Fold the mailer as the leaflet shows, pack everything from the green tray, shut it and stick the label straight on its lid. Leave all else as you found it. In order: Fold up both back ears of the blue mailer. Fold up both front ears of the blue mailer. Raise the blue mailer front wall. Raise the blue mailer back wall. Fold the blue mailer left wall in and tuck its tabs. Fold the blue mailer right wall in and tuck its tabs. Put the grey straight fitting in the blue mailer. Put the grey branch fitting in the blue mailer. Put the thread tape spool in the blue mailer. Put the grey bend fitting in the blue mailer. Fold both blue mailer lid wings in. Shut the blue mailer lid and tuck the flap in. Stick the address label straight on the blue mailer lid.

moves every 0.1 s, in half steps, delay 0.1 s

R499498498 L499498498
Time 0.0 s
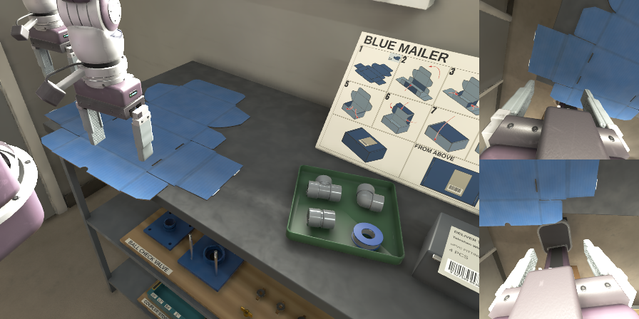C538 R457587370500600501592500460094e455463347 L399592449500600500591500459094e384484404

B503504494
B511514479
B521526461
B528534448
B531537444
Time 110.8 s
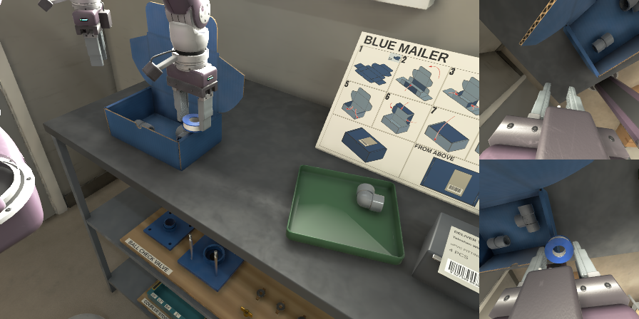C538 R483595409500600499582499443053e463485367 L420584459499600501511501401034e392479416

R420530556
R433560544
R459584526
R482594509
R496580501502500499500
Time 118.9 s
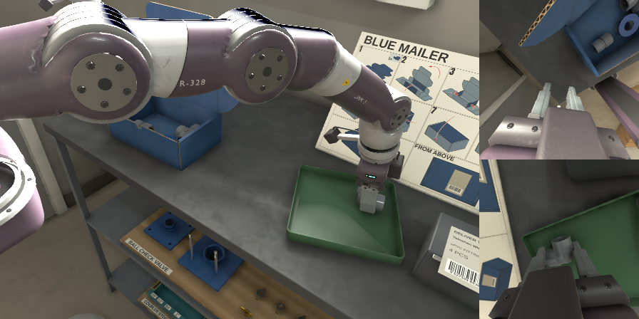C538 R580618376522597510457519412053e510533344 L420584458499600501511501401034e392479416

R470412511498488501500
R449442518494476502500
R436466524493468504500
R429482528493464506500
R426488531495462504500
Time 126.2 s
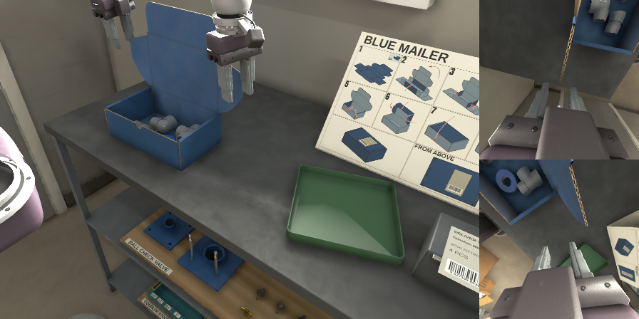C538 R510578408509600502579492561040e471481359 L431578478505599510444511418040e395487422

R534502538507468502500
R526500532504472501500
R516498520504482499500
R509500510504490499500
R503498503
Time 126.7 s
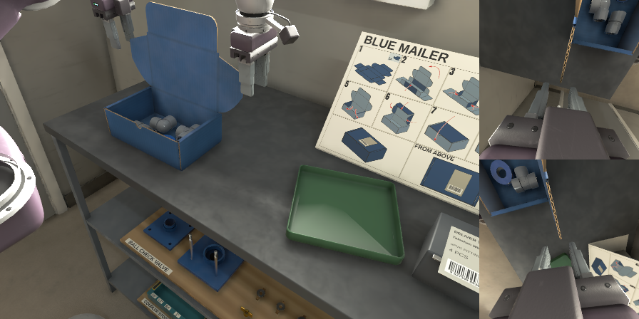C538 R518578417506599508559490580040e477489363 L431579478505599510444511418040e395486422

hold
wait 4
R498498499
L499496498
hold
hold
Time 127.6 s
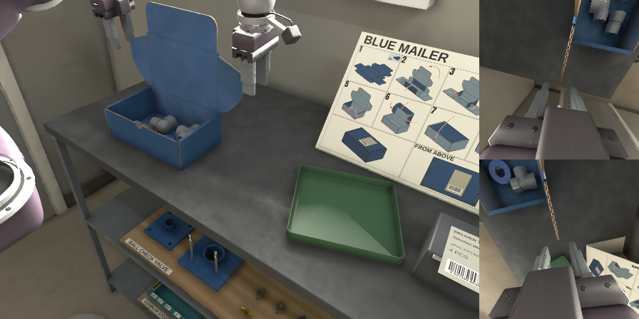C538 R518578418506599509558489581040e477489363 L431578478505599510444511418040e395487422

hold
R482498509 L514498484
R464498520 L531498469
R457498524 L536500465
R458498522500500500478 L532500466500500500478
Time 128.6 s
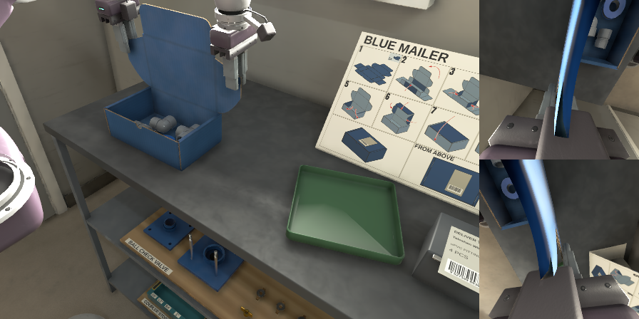C538 R507578421507599509558489581018e471487365 L437578468505599510444511418018e398484417

R499500498500500500482 L500498500500500500482
hold
hold
hold
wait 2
R497498497501502502500 L497498497500498500500
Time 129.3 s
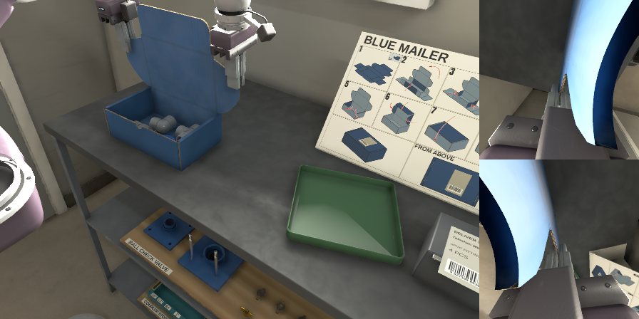C538 R507579421507599509558489581006e471486365 L438579468505599510444511418006e398484417

R493498491499516502500 L493498491498484499500
R488500487499530504500 L491500484497470497500
R485500483501536504500 L490500480497464497500
R483500484503536503500 L490500478497464497500
R484500486503536503500 L492500479497464497500
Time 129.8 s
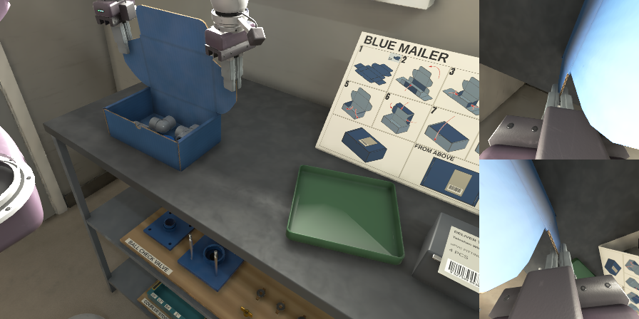C538 R505579419506599508575490566006e470485364 L436579466505599509463510408006e398482415

R482500488503536503500 L494500479499462496500
R480500489502536501500 L495500476499462496500
R480500489502536501500 L497502476499462496500
R479500493503536503500 L500502477497464497500
R480500495503536503500 L502500477497464497500
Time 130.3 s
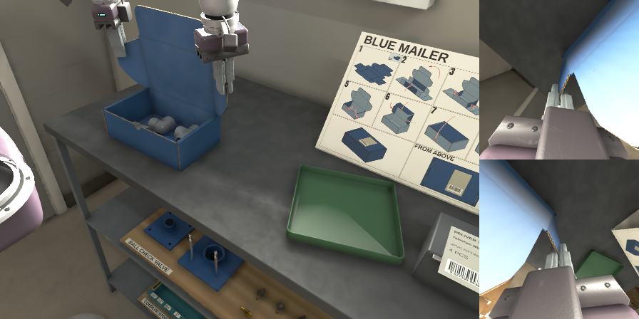C538 R501579416507599509592490537006e468482362 L434579460506599510498510401006e397479412

R479500498503536503500 L504500476497464497500
R479500498503536503500 L504500478497464497500
R479500498503536503500 L506500478497464497500
R479500500503534503500 L507500479499462496500
R477500500503536503500 L509500479499462496500
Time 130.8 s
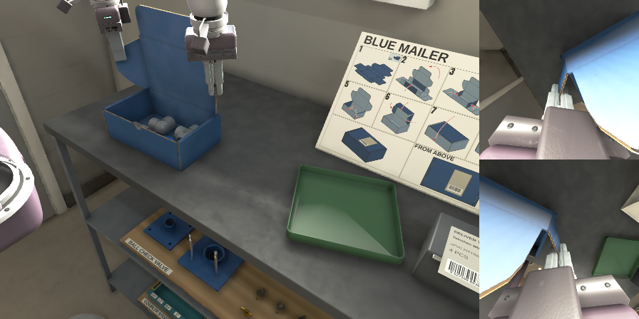C538 R496580415507599509600493503006e465480361 L435580455505599510533507406006e397478410

R478500502504536505500 L511500480497464497500
R478500504504536505500 L511500480497464497500
R481498505503536503500 L512500482497464497500
R481498505503536503500 L512500482499464496500
R481498507503536503500 L512500482499464496500
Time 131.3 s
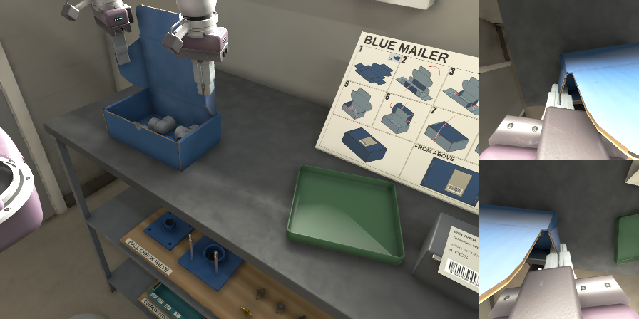C538 R491580416506599509595497469006e463479361 L438580451505599510564504423006e398477408

R481498507503536503500 L514500484497464497500
R482498509503534503500 L515500486497464497500
R482498509503536503500 L517500485497462497500
R484500509502532501500 L515502486501466496500
R486508496511516495500 L500510485508484492500
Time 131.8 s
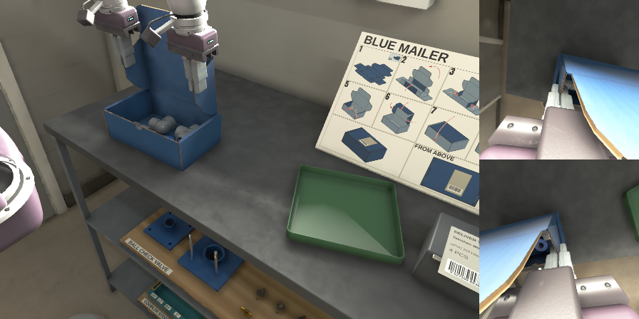C538 R486580418507599509579500439006e460479363 L442580447505599510587501450006e400477406

R487516483518500489500 L486518481517500487500
R485522475521496486500 L482524480522506488500
R488522478521496486500 L484526481522504488500
R491522484519498486500e490494494 L489526484520502488500e498500486
R490522488517500487500e496494501 L491524484515502487500e493510483
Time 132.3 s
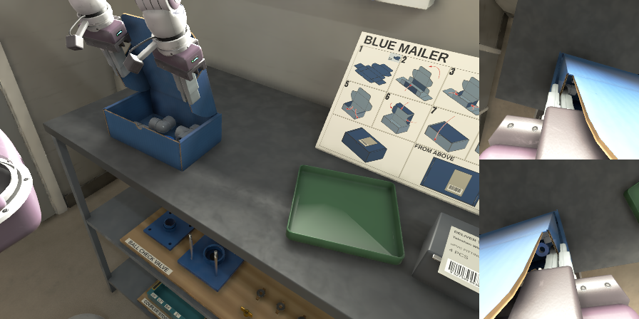C538 R483585414518595526578502438006e457476359 L439585443516595527588499452006e398475401

R487522491516500491500e496498507 L493526483513502488500e480528472
R485524490516500491500 L491528482514502490500
R482522488518498491500 L492528486514500490500
R483518490517498493500 L493520490509500493500
R490510493
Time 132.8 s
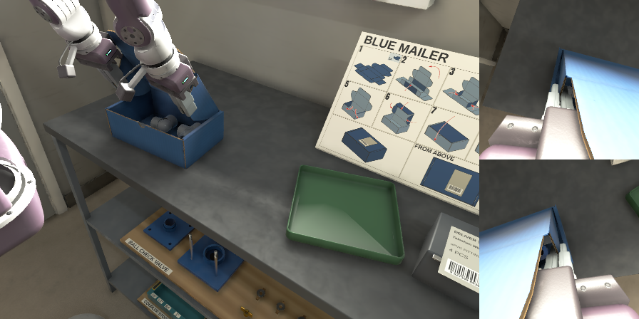C538 R482591412527588539578503438006e454479356 L438591440526588540587496451006e391483392

L499504498
hold
hold
hold
L499498498500500500500
hold
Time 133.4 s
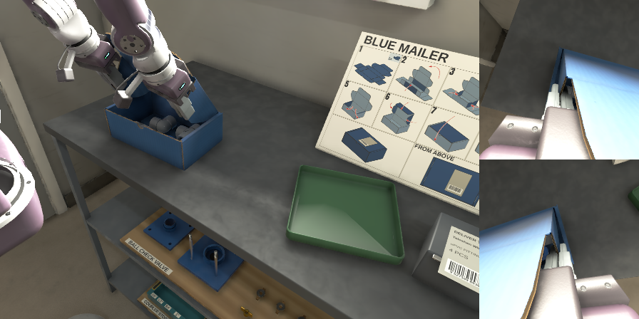C538 R481591411527587540579504438006e452483353 L438591440527587541587496451006e389485390

hold
hold
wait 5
L499498498500500500520
hold
hold
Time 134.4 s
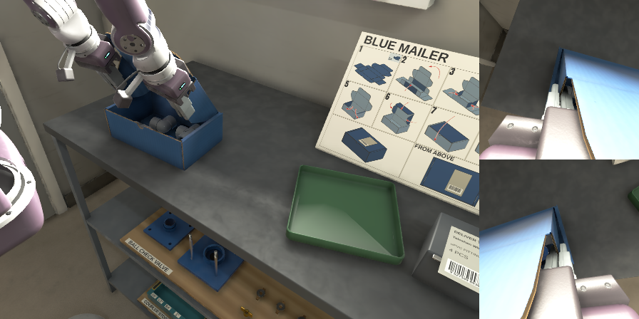C538 R481591411527588540579504438006e452482353 L438591440526588540587496451014e389485390

hold
L491504490495502505500
L478518475483504515500
L474524468476504519500
L478516473478504519500
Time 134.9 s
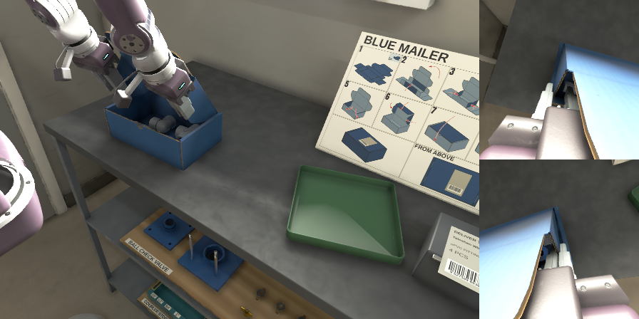C538 R481591411527587540579504438006e452482353 L436593437522591535587498450026e393482393

L483506482481506516500
L485500483485508513500
L485490475491518511500
L486476466494530510500
L489466461498536509500
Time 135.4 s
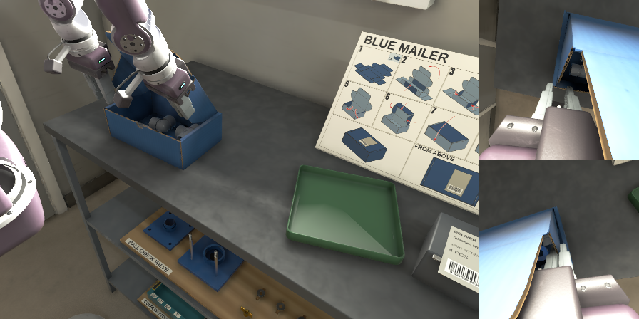C538 R481591412527587541579504438006e452482352 L430595431510598518582502443026e402475401

L494464462498538509500
L499464465498538509500
L504468470500538506474
L508472477500538506500
L510478483500538506500
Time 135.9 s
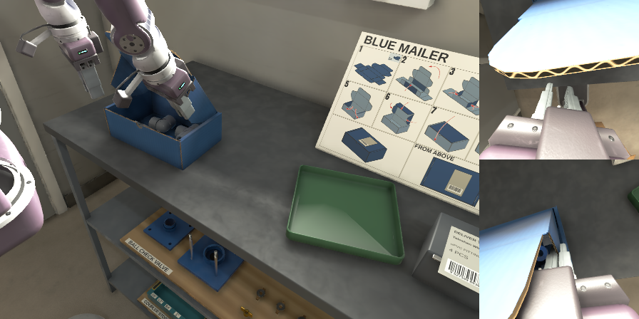C538 R481591411527587540579504438006e452482353 L429586421508599514557507418025e397469393

L510480485500538506500
L513482486500538506500
L515482486500538506500
L517482487499536504500
L518484489499536504500
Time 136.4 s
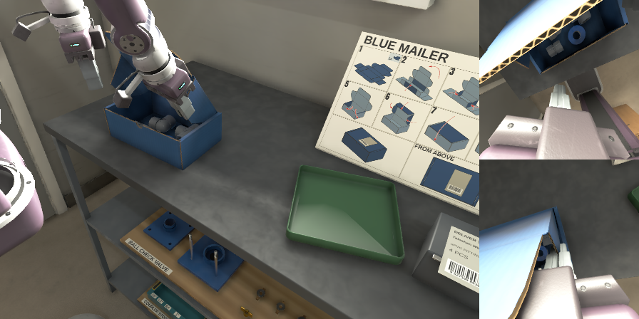C538 R481591411527587540579504438006e452482353 L433581417506599511524509403000e396466390

L518484491500538506500
L517488493500538506500
L520490497499538504500
L521492500495536505500
L522494504493536506500
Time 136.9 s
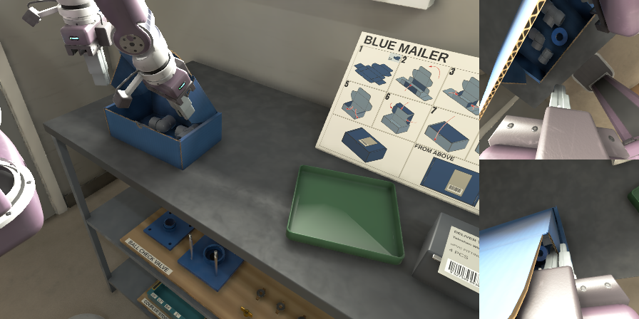C538 R481591411527587540579504438006e452482353 L438577415504600509488509401000e397467388

L522498506495536504500
L525500508495536504500
L524500506495536505500
L528502505495534505500
L545510496497522503500
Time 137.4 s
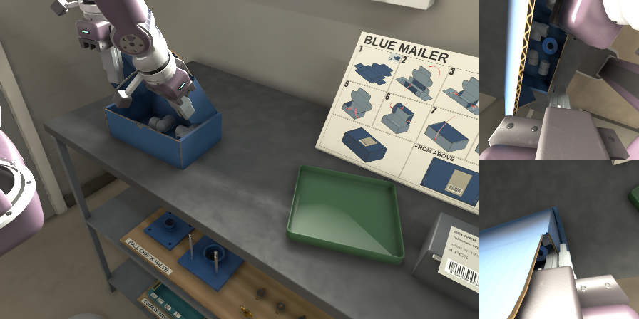C538 R481591411527587540579504438006e452482352 L445577417500600502455502411000e402470391

L556514491
L537512492
R499498498500500500520
L499508498499500502500
hold
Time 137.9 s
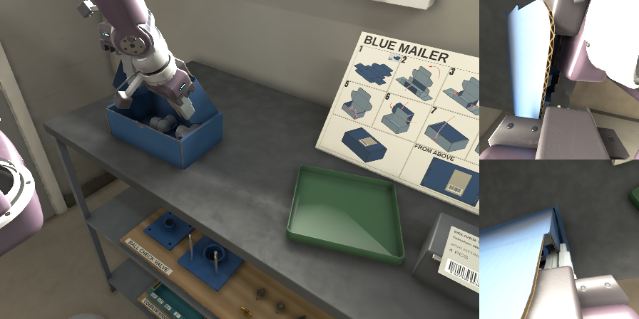C538 R481591412527587541579505438008e452483352 L454578416501600501447501416000e408475392

hold
hold
Re499502498
Re495508491 Le500504500
Re494510487 Le502502501
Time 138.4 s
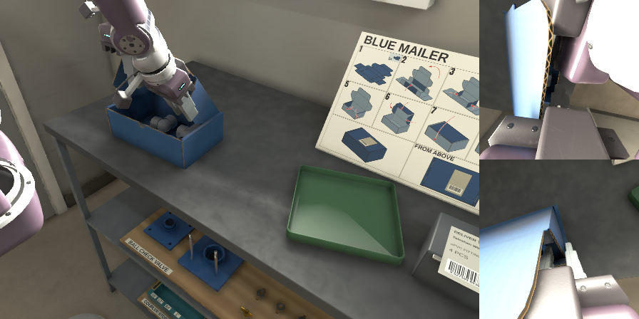C538 R481591411527587541579504438026e452483352 L455579416500600501446501416000e408475392

R498498501e494510487 Le505500503
Re494510487 Le505502503
hold
Re494510487 Le502502499
R500498500
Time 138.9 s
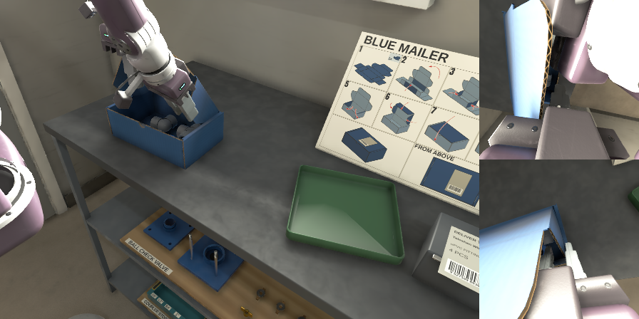C538 R481591411527587541578504438026e451486349 L455579416500600500446500416000e408475392

Re493516483 Le502502501
R496500495496498501500
R490510480485492506500
R485516467476488511500
R481514462471490514500e531458558 Le502502499
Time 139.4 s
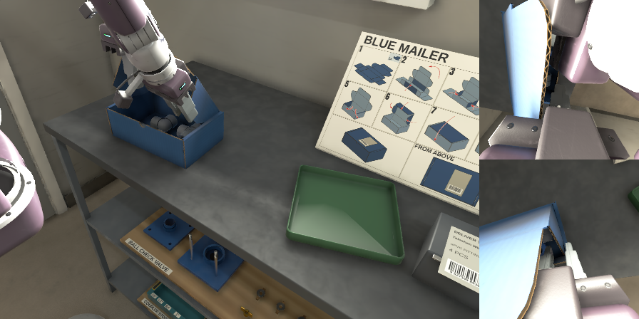C538 R481592410525590537580503440026e451486348 L455579415500600500446500416000e408476392

R480510458471494516540e526468547 Le502502499
R484508457471494516540
R498508457474494518540
R528510453483496521527
R558512455494498522500
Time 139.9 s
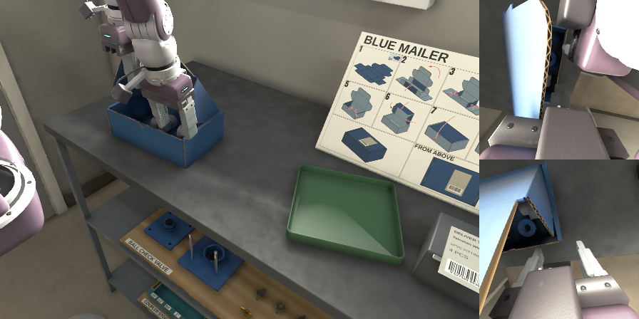C538 R478596399509599514584500446074e458479358 L455579416500600501446500416000e408475392

R572516469498498521500
R567520494497498519500
R547520526496498514500
R525516545495500505500
R506508538496500501500
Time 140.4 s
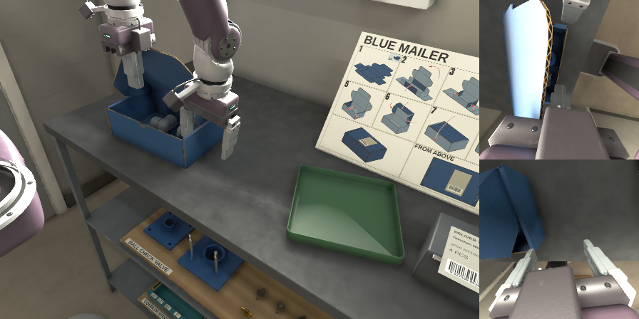C538 R494600395489599509584514447094e475487358 L455579415500600501446500416000e408475392

R495504520
R494508508
R498512501
R499512498
R498512499
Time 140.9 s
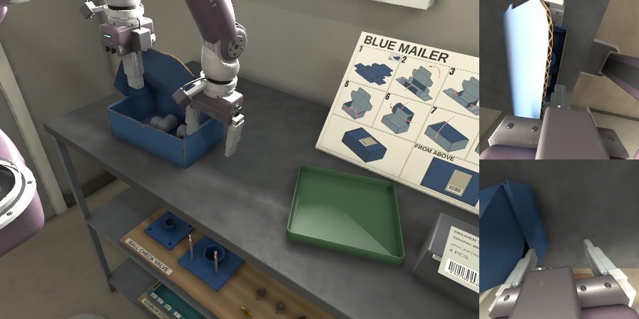C538 R495604400488599507584514447094e476491362 L455579415500600500446500416000e408475392

R498512501
R498514499
R498520499
R498522499
R498522499
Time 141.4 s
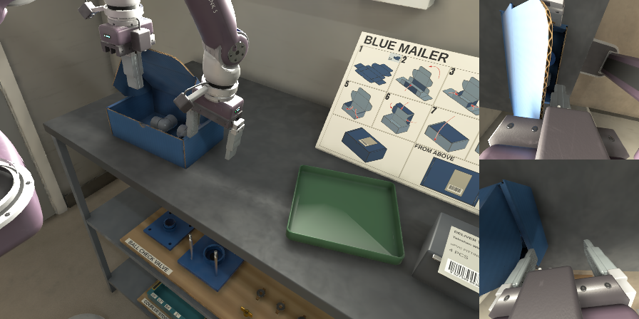C538 R495605400487599509583516447094e477493362 L454579415499600500446500416000e409476392

hold
hold
L497518482
L496536464
L498546457501498502500
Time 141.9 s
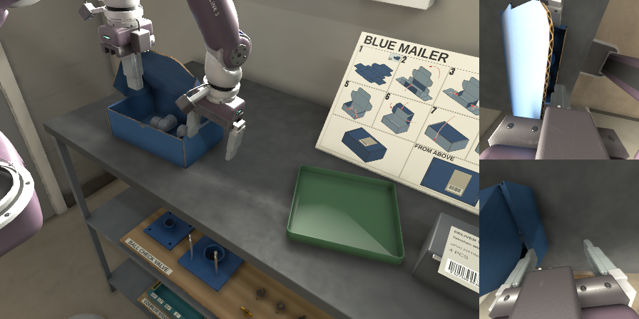C538 R495605401486598510583518447094e478493362 L454580414500600500446500416000e409476392

L501546458
L512546461
L526546466
L535554468
L541558474
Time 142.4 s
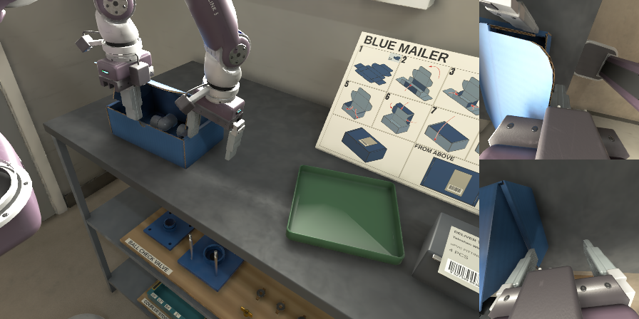C538 R495605401486599510583517447092e478494362 L455592402499600501447501415000e416481388

L529556492
L522538511
L519512524
L524492533
L530484541
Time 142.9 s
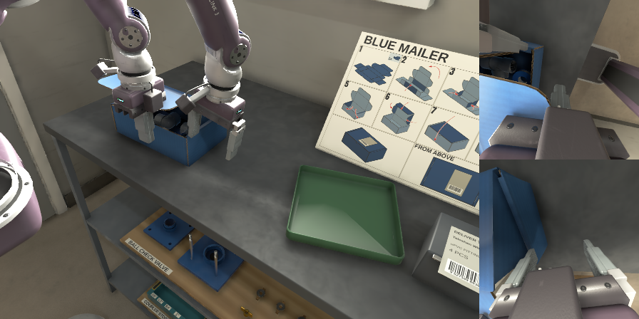C538 R495605401487599510583517447093e477494362 L461603400500600502447501415000e423489388

L534488549
L533502545500500500500
L529512538504500499500
L514508521504500501500
L501500504
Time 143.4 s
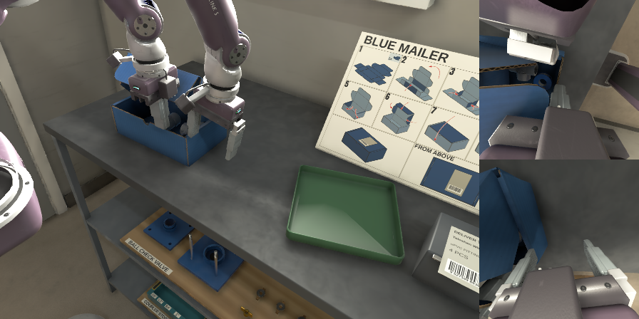C538 R495606401486599510583517446094e477493362 L468600410504600506447507415000e423491391

L486494481504500499500
L472488460508500498500
L467470449
L467452449
L472440460
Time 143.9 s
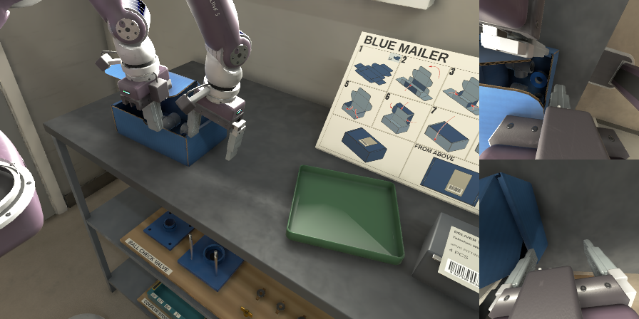C538 R495606401486598510583517447094e477494362 L464597404506599511447513416000e421485386

L480434472
L489430482500500500500
L493428490
L496434495502498499500
L496442495
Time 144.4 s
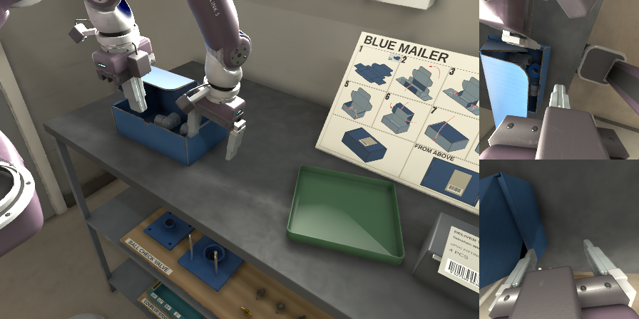C538 R495606401486598510583517447094e477494362 L460580396506599512447513416000e410473379

L497460497500500500500
L498478499
L498490501
hold
hold
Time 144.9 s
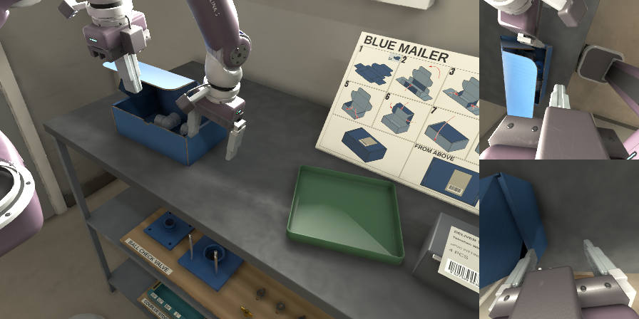C538 R495606401486598510583517447094e477494362 L459571396507599512448514416000e404469377

hold
hold
hold
L499500502
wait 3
L513492525502502499540
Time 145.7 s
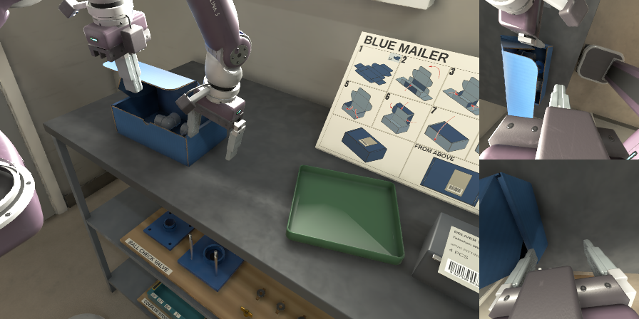C538 R495606401486598510583517447094e477494362 L459571396506599512448514416000e404469378

L529488552503502497540
L534492563503502497540
L536498563502502499540
L540500562502502499536
L539502560
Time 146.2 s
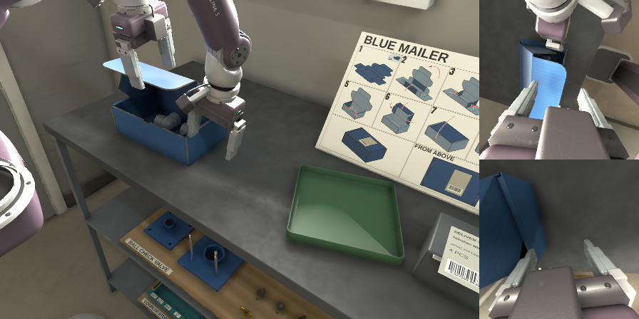C538 R495606401486598510583517447094e477494362 L468569410507599514446515417093e408473383

L538506560501500498500
L534514555503500497500
L517534533
L502552506
L498558499500500500500
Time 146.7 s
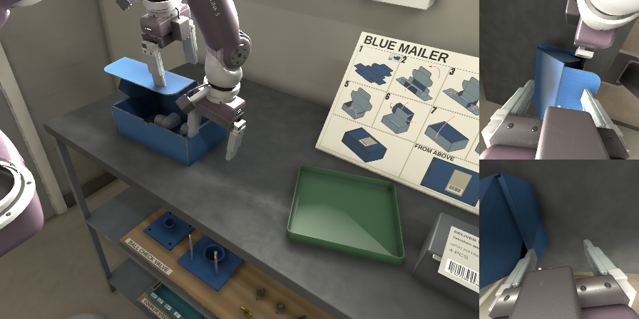C538 R495606401486598510583517447094e477493362 L476575422508599515446517418094e416482391

L499554502496500501500
L503550510496500501500
L503546512499500502500
L506540515497500503500
L510532520495500504500
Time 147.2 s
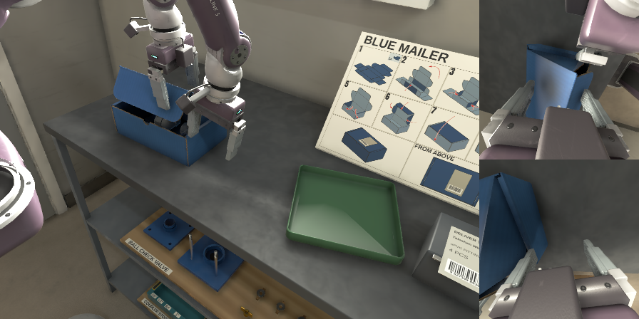C538 R495606401486598510583517447094e477494362 L476588423506599511446513417094e421489394

L513520523495500504500
L510514522
L506514513
L501518504
L498520501
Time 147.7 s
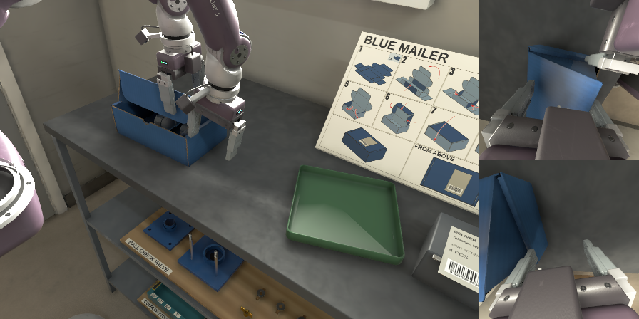C538 R495606401486598510583517447094e477494362 L479594427504600507446508417094e425497398

L496520499
L495522495
L490520488
L483512478
L476504465497500503500
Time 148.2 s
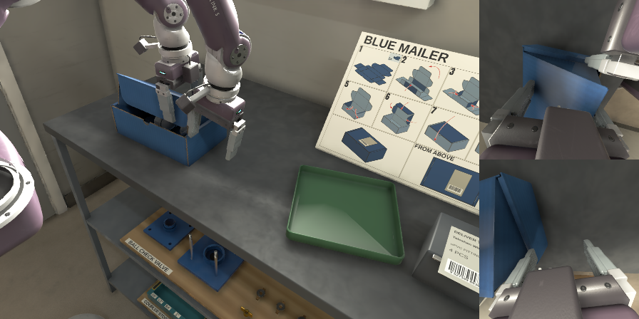C538 R495606401486598510583517447094e477494362 L478598425505599510446511417094e425498398

L468500453
L465500448493502506500
L462506446490502507500
R496518495 L463514448490500507500
L467520455490500507500
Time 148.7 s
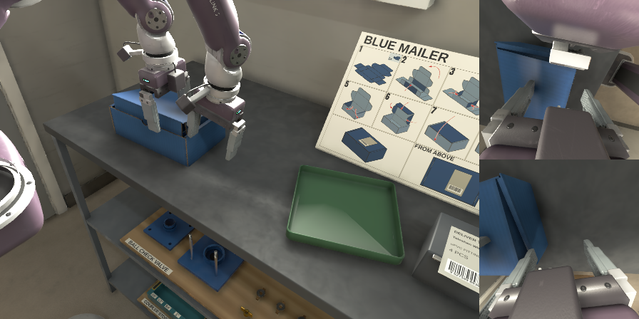C538 R495606401486598510583518447094e477493362 L470599414503600506446507416094e423492393

L474524466490500509500
L486522481
L494518493
L495512497
hold
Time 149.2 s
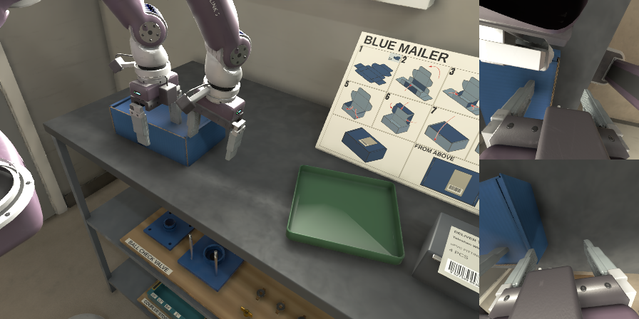C538 R495606401486598510583518447094e478494362 L467603408500600502446502416094e424493392

hold
R496492495
R500468492495498491460
R519452478503492481460
R541450462511486472460 L496508499
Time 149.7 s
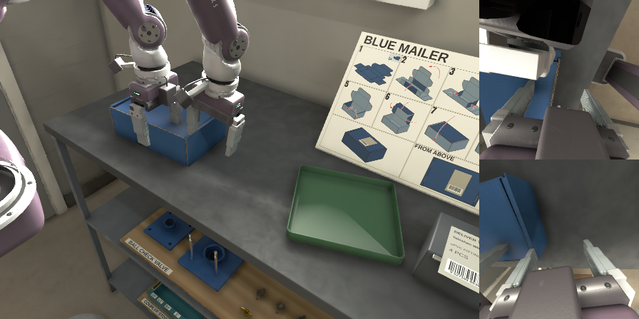C538 R496601400489599509584514448077e476491361 L467603408500600502446502416094e424493391

R553466446514484469469 L499508504
R560482440514484467500 L505508511
R558490440507482467500 L509508518
R557490443504478468500 L507508519
R557492445501478466500 L507508519
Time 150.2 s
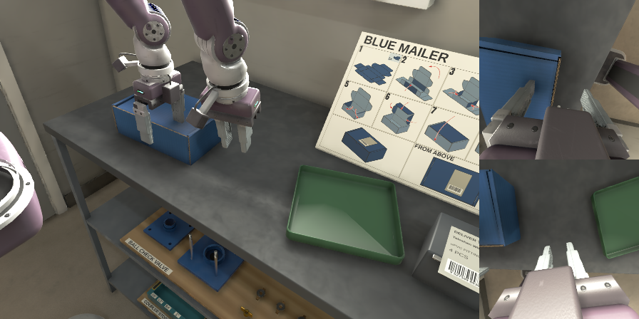C538 R511594385515597520593493463030e475481349 L468603410500600502445502416094e425494393

R559492442499480467500e520488474 L507504519e507516509
R559492438497480468500e523490471 L505478517498494501500
R566494430497480466500e525498462 L503452518498486499500
R570492422499480465500e531504454 L499448517499476496500
R571490420504480468500e539510446 L497460518501468496500
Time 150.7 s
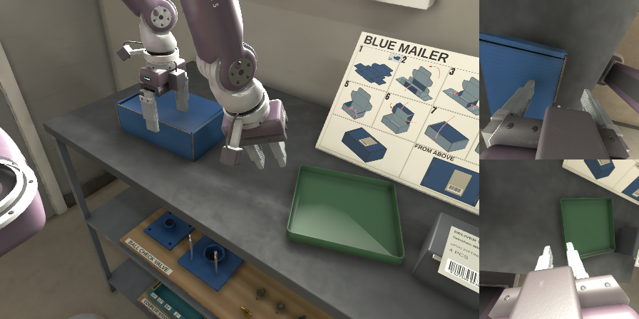C538 R528593370539588525592465481030e479478339 L470597415501600501452501412094e423493395

R575492419506482469500e545516440 L497470519502464493500
R576496421508482471500e548524435 L498474521502462493500
R576496423511482472500e550530428 L498476523502464493500
R576496423511482472500e550538426 L500476523502464493460
R576496423510482470500e549544422 L501478525501464496460
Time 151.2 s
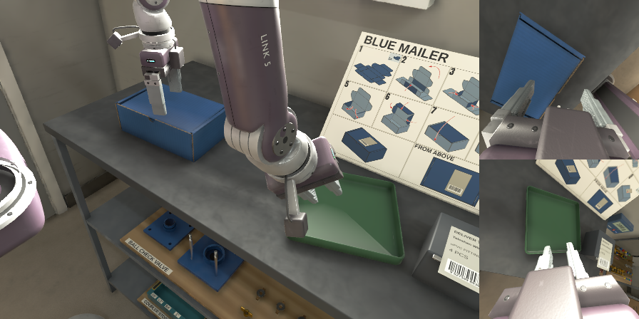C538 R549591348555573540581442494030e491483322 L470590421506600504484505401094e419488396

R572498424510480470500e546552421 L503480524501464496460
R569500427508478471500e543554422 L503482526502464493464
R566502430506476469500 L506484528502464493500
R559502436502476470500 L508486529502464493500
R554502441500476471500 L508490529502464493500
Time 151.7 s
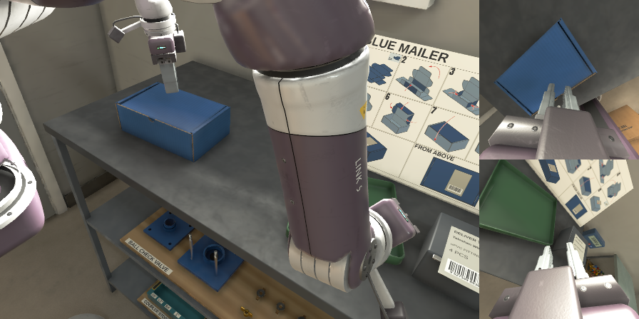C538 R568592329561554558563423504030e502496302 L472585428510599508519506402020e417486398

R550500447498476469500 L508490529502464493500
R546502450496476470500 L509490531502464493500
R543502453492476471500 L508492529502466493500
R540502456488476472500 L511492530502464493500
R537500461489478474500 L511490530502464493500
